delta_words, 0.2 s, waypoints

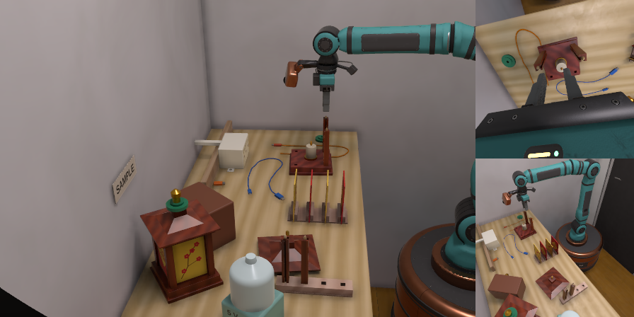R 266 698 1704, 0 100 0, -11 0 -99, 32. Camera 1723, -2 46 89, 100 5 0

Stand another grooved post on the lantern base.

R left 15 up 10 near 68 tipaway 0
